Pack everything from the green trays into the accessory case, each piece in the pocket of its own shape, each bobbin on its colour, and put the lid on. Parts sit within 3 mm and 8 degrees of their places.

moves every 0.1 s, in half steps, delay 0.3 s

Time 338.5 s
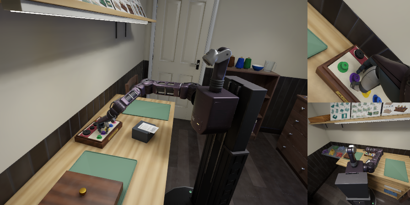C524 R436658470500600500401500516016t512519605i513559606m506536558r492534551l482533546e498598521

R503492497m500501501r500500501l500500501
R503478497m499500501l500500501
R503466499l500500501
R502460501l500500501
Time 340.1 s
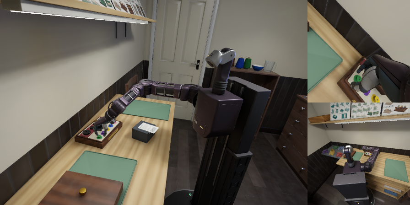C524 R439651446500600500400500507016t512520605i513559605m505536562r492533555l482533550e496595507

B497534545
B499521528
hold
hold
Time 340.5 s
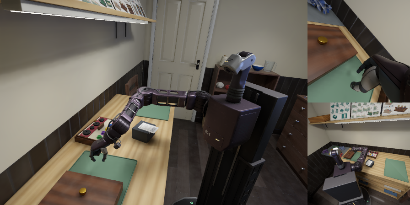C524 R451650399500600501401500489016t512520605i513559605m505536562r492533555l482533550e496595470

hold
R502498501
hold
hold
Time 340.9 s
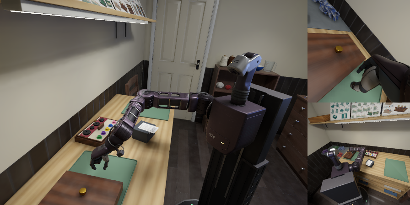C524 R453650392500600500401500486016t512520605i513559605m505536562r492533555l482533550e497595459

hold
hold
hold
Rt500495501i500507502m500501507
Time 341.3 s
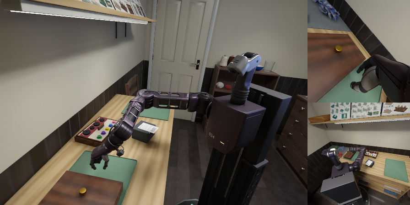C524 R453650391500600500401500486016t512520605i513559605m505536562r492533555l482533550e497595460

Rt500485501i500517501m499506523
Rt500475500i503524500m499528539
Rt500475498i505521498m499548535
Ri505514497m501546520
Rt500492498i505506499m503530505
